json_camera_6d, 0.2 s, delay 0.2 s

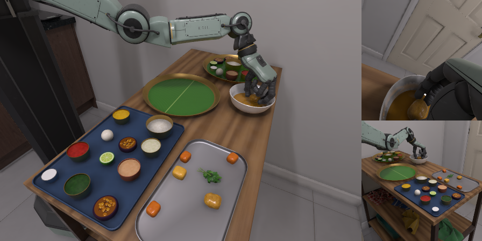R 288 -95 744, -3 75 66, 73 47 -50, 37, tips 19 27 149, 31 84 150, 8 83 150, -14 50 69. Base. Camera 456, 4 -76 -65
{"arm": {"position": [0.288, -0.095, 0.744], "rotation": [0.680, -0.463, 0.569, 0.733, 0.465, -0.497], "gripper": 0.037, "thumb": [0.019, 0.027, 0.149], "index": [0.031, 0.084, 0.150], "middle": [0.008, 0.083, 0.150], "ring": [-0.014, 0.050, 0.069]}, "base": [0.000, 0.000, 0.000]}

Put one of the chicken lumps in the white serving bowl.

{"arm": {"position": [0.288, -0.095, 0.744], "rotation": [0.680, -0.463, 0.569, 0.733, 0.465, -0.497], "gripper": 0.046, "thumb": [0.019, 0.022, 0.149], "index": [0.031, 0.088, 0.150], "middle": [0.008, 0.088, 0.150], "ring": [-0.014, 0.049, 0.072]}, "base": [0.000, 0.000, 0.000]}
